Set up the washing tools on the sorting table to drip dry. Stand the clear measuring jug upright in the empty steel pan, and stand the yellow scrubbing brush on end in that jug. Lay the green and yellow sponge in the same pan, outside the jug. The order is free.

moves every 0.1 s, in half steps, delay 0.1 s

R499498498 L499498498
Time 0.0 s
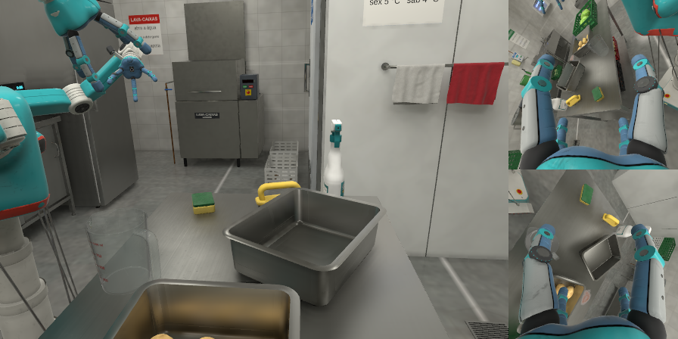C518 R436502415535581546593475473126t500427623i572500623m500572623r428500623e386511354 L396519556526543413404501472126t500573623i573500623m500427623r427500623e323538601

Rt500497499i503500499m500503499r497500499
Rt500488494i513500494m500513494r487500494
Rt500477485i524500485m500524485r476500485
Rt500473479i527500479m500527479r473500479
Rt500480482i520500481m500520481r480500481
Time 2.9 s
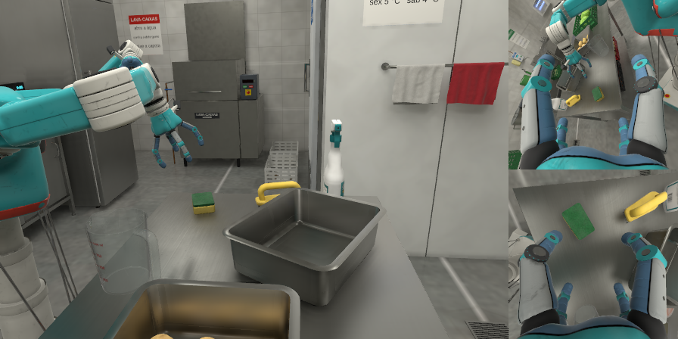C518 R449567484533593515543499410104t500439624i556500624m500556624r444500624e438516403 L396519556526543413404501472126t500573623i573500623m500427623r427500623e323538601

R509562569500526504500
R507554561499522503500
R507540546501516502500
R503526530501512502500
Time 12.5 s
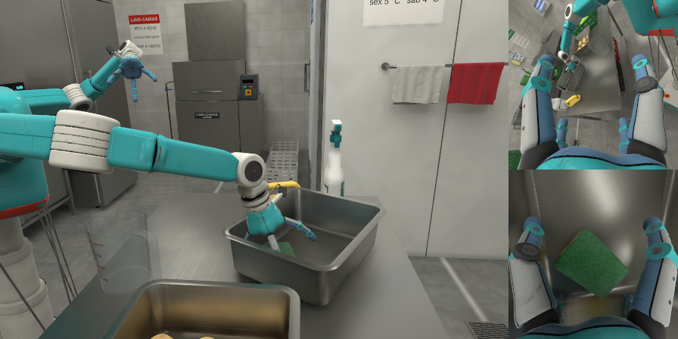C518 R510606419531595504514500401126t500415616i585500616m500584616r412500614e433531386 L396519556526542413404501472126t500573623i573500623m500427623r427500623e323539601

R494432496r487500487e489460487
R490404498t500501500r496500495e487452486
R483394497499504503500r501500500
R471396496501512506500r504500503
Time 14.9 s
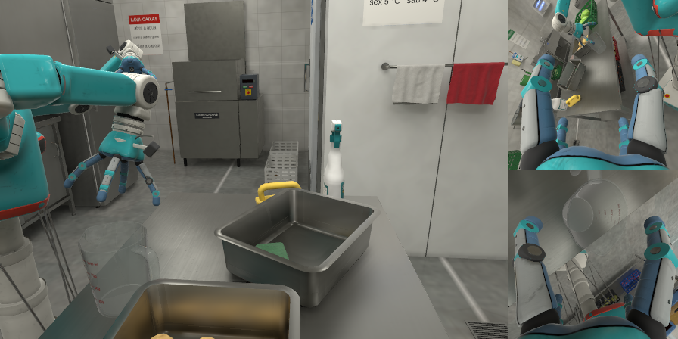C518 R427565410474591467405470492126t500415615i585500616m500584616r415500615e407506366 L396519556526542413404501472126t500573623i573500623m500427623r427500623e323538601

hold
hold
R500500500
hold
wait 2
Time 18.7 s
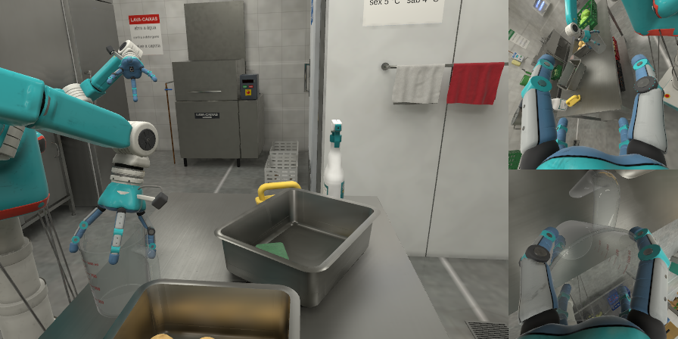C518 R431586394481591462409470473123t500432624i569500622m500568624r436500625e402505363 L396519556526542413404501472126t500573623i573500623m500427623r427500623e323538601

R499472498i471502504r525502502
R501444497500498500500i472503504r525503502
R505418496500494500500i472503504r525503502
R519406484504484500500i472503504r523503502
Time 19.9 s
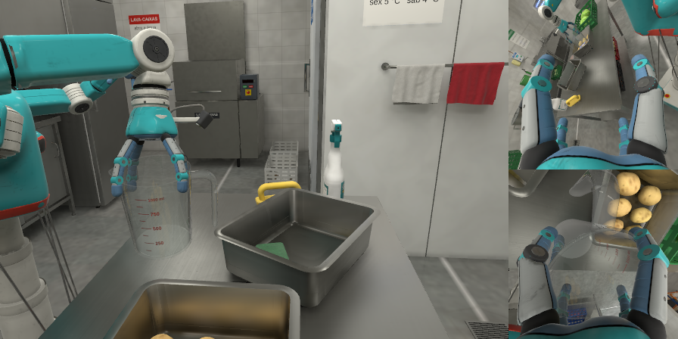C518 R457551385500596471440477424122t500431623i568500623m500566624r437500625e399504362 L396519556526542413404501472126t500573623i573500623m500427623r427500623e323538601

R605496520505448496500i471504504m499476504r523505502
R604498527502448495500i471504504m499476504r524505502
R605498533501448493500i471504504m499476504r524505502
R602498540501448493500i471505504m499476504r524505502
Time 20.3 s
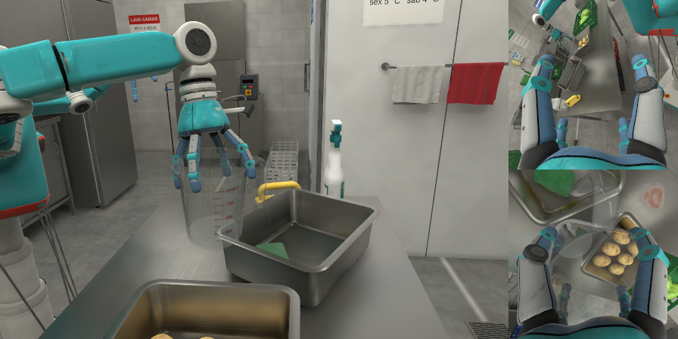C518 R484549390513597479478482404122t500431623i568500623m500566624r437500625e413508370 L396519556526543413404501472126t500573623i573500623m500427623r427500623e323538601

R600496545500448491500t500502501i471505504m499476504r524505502
R596498551497450490500i471505504m499476504r524505502e560518564
R592502560497448488500i471505504m499476504r524505502
R584506568497448488500t500501500i471505504m499476504r524505502
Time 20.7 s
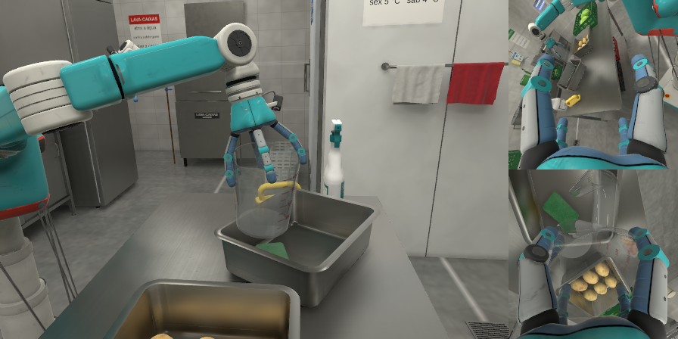C518 R504549398523596486511483402122t500431623i568500623m500566624r437500625e427513382 L396519556526543413404501472126t500573623i573500623m500427623r427500623e323538601

R576510574494448487500i470505504m499476504r525505502
R567514579494448487500i470505504m498476504r525505502
R556516579494452487500i470505504m498476504r524505502
R541514567495462489500i470505504m498476504r524505503
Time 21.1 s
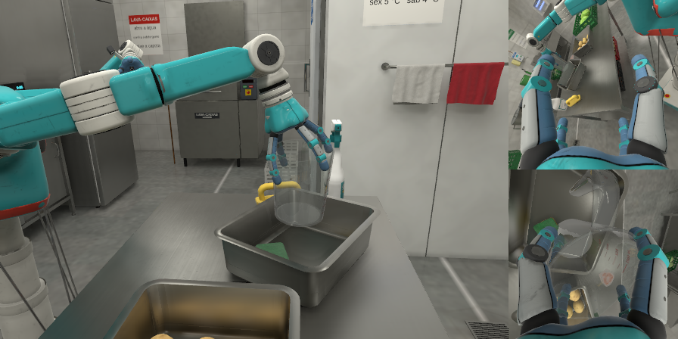C518 R524553415536593495549477416122t500431623i568500623m500566624r437500625e437517398 L396519556526543413404501472126t500573623i573500623m500427623r427500623e323538601

R526510549496472491500i470505504m498476504r524505503
R514506529497484495500i470505504m498476504r525505502
R503500512i470505504m498476504r524505502
Ri470505504m498476504r524505502
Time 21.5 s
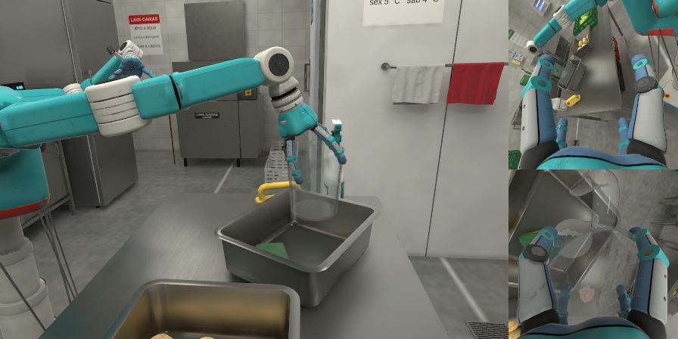C518 R531556426542591501564471429122t500431623i568500623m500566624r437500626e440520407 L396519556526542413404500472126t500573623i573500623m500427623r427500623e323538601

Rt499501500i470505504m498476504r523505502
Ri470505504m498476504r523505502
Ri470505504m498477504r524505502
Ri470505504m498477504r524505502
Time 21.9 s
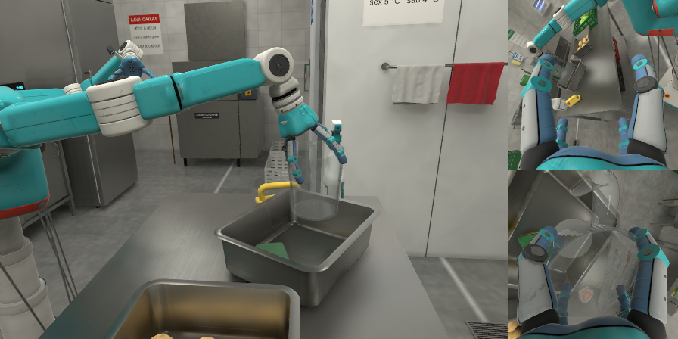C518 R531556427542591501565471430122t500431623i568500623m500566624r437500625e441520407 L396519556526542413404500472126t500573623i573500623m500427623r427500623e323538601

Rt499500501i470505504m498477504r524506502
R496494497i470505504m498477504r524506502
Ri469505504m498477504r524506502
Rt499501500i469505504m498477504r524505502
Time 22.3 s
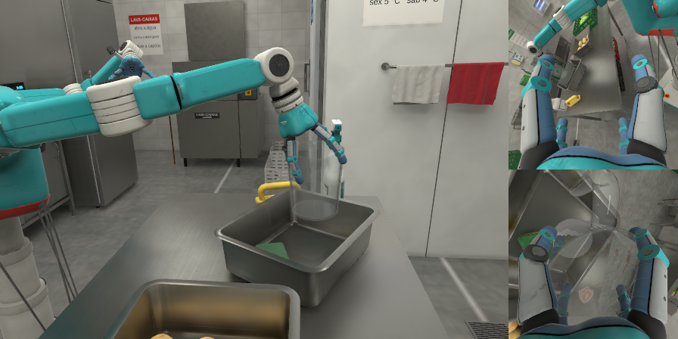C518 R531556427542591501565471430122t500430623i568500623m500566624r437500625e441520407 L396519556526542413404500472126t500573623i573500623m500427623r427500623e323538601

Rt499501500i469505504m498477504r524505502
R497498499t499501500i469505504m498477504r524506502
R499510498t499501500i469505504m498477504r524506502
R499526498t499501500i469505504m498477504r524506502
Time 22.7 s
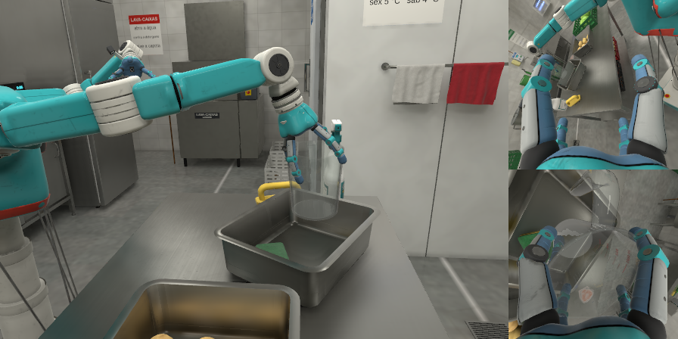C518 R531556427542591501565471430122t500430623i568500623m500566624r437500625e440520407 L396519556526542413404500472126t500573623i573500623m500427623r427500623e323538601

R499544498i469505504m498477504r524506502
R500558496t499500500i469505504m498477504r525506502
R499566494t499500500i469505504m498477504r525506502
R498568496t499500500i469505504m498477504r525506502
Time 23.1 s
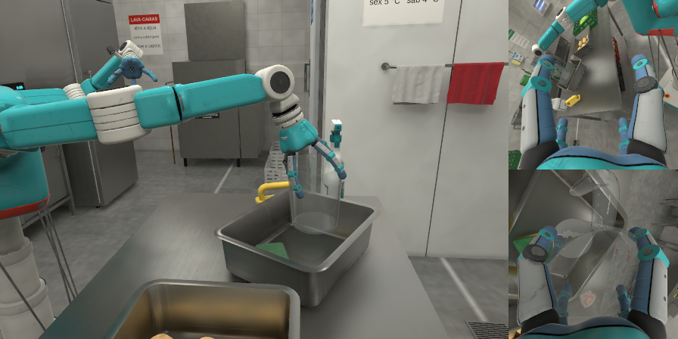C518 R531565427542591501565471430122t500430623i568500623m500566624r437500625e441524405 L396519556526542413404500472126t500573623i573500623m500427623r427500623e323538601

R499566498i469505504m498477504r525506502
R499560498i469505504m498477504r525506502
R499546498i469505504m498477504r525506502
R496530497i469505504m498477504r525506502
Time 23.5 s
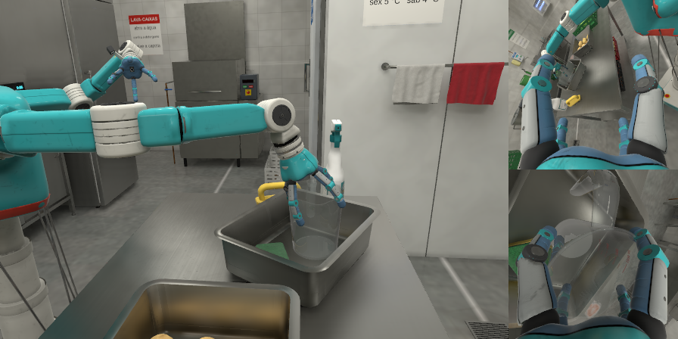C518 R532579426542591501565471430122t500430623i568500623m500566624r437500625e441530404 L396519556526542413404500472126t500573623i573500623m500427623r427500623e323538601

R496512497i469506504m497477504r525506502
R496506497i468506504m497477504r524506502
Ri468506504m497477504r525506502
Ri468506504m497477504r524506502
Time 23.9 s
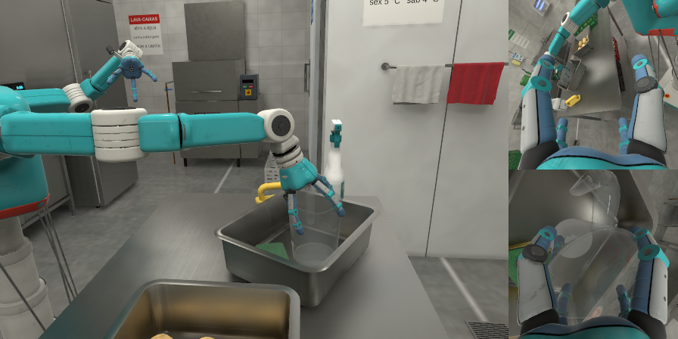C518 R531584426542591501565470430122t500430623i568500623m500566624r437500625e441532404 L396519556526542413404501472126t500573623i573500623m500427623r427500623e323538601

Ri476503504m498483503r518503502
Ri492501502m499494501r506501501
R499504498t500499500i500500501m500501500r499500500
Rt500497500i501500501m500502501r498500501
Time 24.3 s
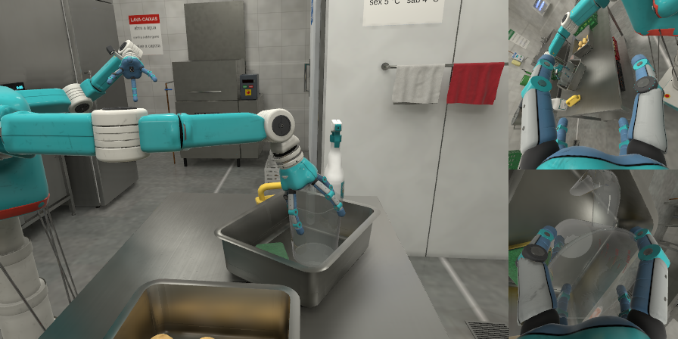C518 R531584426542591501565470430123t500430623i569500622m500566624r437500625e441532404 L396519556526542413404501472126t500573623i573500623m500427623r427500623e323538601

Rt500496500i501500501m500502501r497500500
Rt500496499i501500501m500501500r496500499
R496498497t500489494i509500496m500510494r485500493
R498488496t500486491i512500493m500516490r478500488
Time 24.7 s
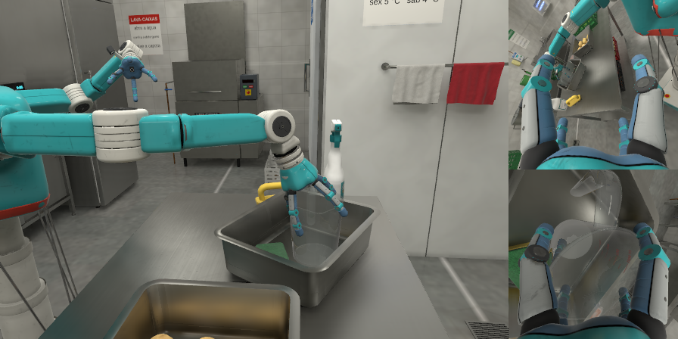C518 R532584426542591501565471430126t500426622i575500621m500573623r433500625e441532404 L396519556526542413404500472126t500573623i573500623m500427623r427500623e323538601

R498470496r483500490
R497448499t500497498i504500497m500505497r493500496
R497436499t500502501r500500499
R499430498
